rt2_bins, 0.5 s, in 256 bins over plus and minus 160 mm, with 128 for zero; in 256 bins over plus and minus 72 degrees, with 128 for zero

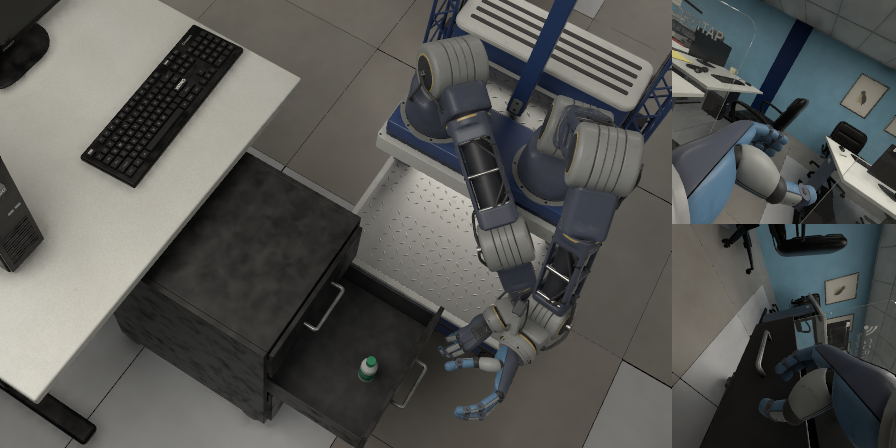R 482 137 431, 19 -50 -84, 93 -18 32, 36, tips 12 15 104, 20 63 105, 5 63 105, -8 34 55. L 759 178 944, 65 -75 -15, -76 -65 -1, 62, tips 13 -2 104, 18 -76 105, 3 -76 106, -10 -77 102. Camera 1246 120 2233, -44 -19 -88, -52 85 8

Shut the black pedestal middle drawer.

0 128 110 127 128 128 128 141 128 128 128 128 128 128 128 128 128 128 128 128 128 128 128 128 128 128 59 128 128 128 128 128 128 128 128 128 128 128 128
